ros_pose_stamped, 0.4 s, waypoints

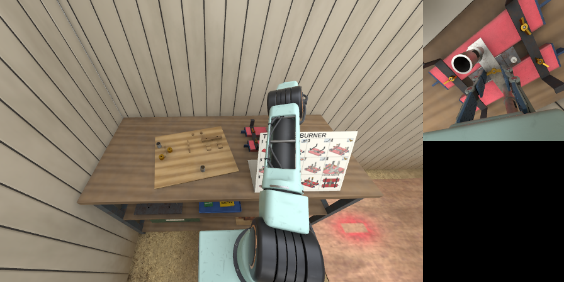R 643 -268 60, 0 1 -100, 35 94 1, 41. Base. Head -2 48. Camera -2 133 728, 66 -2 -75, -3 -100 0
pose: {position: {x: 0.6428, y: -0.2684, z: 0.0597}, orientation: {x: -0.176, y: -0.984, z: -0.003, w: 0.001}}
gripper: {position: 0.0407}
base: {forward: 0.0000, left: 0.0000, turn_left: 0.000}
head: {pan: -0.033, tilt: 0.845}

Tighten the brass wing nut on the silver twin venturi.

pose: {position: {x: 0.6417, y: -0.2676, z: 0.0595}, orientation: {x: -0.139, y: -0.990, z: -0.003, w: 0.001}}
gripper: {position: 0.0497}
base: {forward: 0.0000, left: -0.0001, turn_left: 0.000}
